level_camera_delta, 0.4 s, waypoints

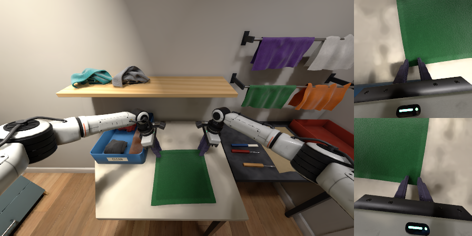R 135 554 413, -22 97 -1, -3 0 100, 31. L -101 554 403, 22 98 1, 3 0 -100, 31. Base. Head 0 38. Camera 577, 0 61 79, 100 0 0

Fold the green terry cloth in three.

R500503500500500500500 L500503501499500500500 B500500500
